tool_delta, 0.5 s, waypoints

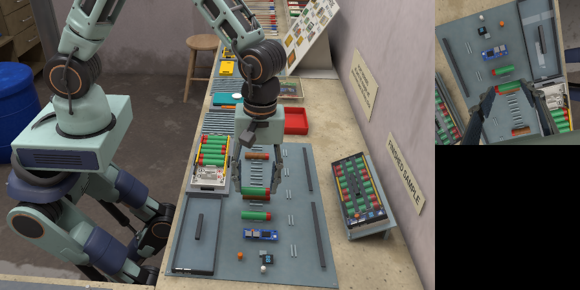R 80 543 640, 1 100 -1, -100 1 10, 64. Camera 1421, 0 57 82, 100 1 0

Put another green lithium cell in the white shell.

R439565475500500500491
